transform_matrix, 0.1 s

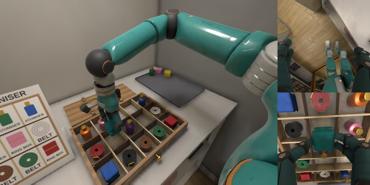R 436 -271 963, 2 -2 -100, 71 -70 2, 41, tips 0 -29 145, 12 29 146, -12 29 146. L 466 201 1061, 1 0 -100, 0 -100 0, 126, tips 0 75 145, 12 -74 147, -12 -74 147. Base. Camera 307 32 1323, 7 -81 -58, -100 -8 -2
right matrix: 0.703 0.711 0.017 0.436 0.711 -0.703 -0.017 -0.271 -0.001 0.024 -1.000 0.963; gripper: 0.041; thumb: 0.000 -0.029 0.145; index: 0.012 0.029 0.146; middle: -0.012 0.029 0.146
left matrix: 1.000 0.001 0.008 0.466 0.001 -1.000 -0.001 0.201 0.008 0.001 -1.000 1.061; gripper: 0.126; thumb: 0.000 0.075 0.145; index: 0.012 -0.074 0.147; middle: -0.012 -0.074 0.147
base: 0.000 0.000 0.000

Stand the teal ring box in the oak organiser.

right matrix: 0.703 0.711 0.021 0.437 0.711 -0.703 -0.015 -0.268 0.004 0.025 -1.000 0.947; gripper: 0.026; thumb: 0.000 -0.019 0.142; index: 0.012 0.020 0.144; middle: -0.012 0.020 0.144
left matrix: 1.000 0.001 0.009 0.465 0.001 -1.000 -0.001 0.201 0.009 0.001 -1.000 1.062
